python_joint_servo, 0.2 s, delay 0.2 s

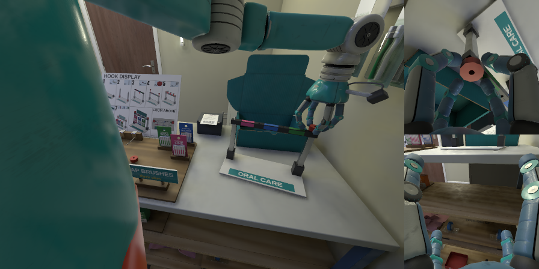R joints -9 -10 9 58 97 -75 2, 301 -62 815, 48 88 5, 62 -29 -73, 126, tips 0 -73 123, 72 0 123, 0 72 123, -72 0 123. L joints 71 31 -60 52 75 -88 74, 593 223 1033, -1 0 -100, -74 -67 1, 36, tips 0 25 123, 24 0 123, 0 -25 123, -25 0 123. Torso joints 608. Base. Head 57 30. Camera 125 76 1227, 47 73 -50, 84 -54 0
right.servo_j([-0.154, -0.171, 0.157, 1.011, 1.696, -1.313, 0.039])
right.gripper.move(0.126)
right.move_thumb(0.000, -0.073, 0.123)
right.move_index(0.072, 0.000, 0.123)
right.move_middle(0.000, 0.072, 0.123)
right.move_ring(-0.072, 0.000, 0.123)
left.servo_j([1.232, 0.540, -1.052, 0.911, 1.302, -1.531, 1.295])
left.gripper.move(0.036)
left.move_thumb(0.000, 0.025, 0.123)
left.move_index(0.024, 0.000, 0.123)
left.move_middle(0.000, -0.025, 0.123)
left.move_ring(-0.025, 0.000, 0.123)
torso.move(0.608)
base.move(0.000, 0.000, 0.000)
head.move(0.998, 0.527)

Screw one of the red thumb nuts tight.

right.servo_j([-0.154, -0.171, 0.158, 1.010, 1.696, -1.313, 0.038])
left.servo_j([1.233, 0.537, -1.051, 0.907, 1.300, -1.532, 1.332])
left.gripper.move(0.028)
left.move_thumb(0.000, 0.020, 0.123)
left.move_index(0.019, 0.000, 0.123)
left.move_middle(0.000, -0.021, 0.123)
left.move_ring(-0.021, 0.000, 0.123)
head.move(0.996, 0.527)
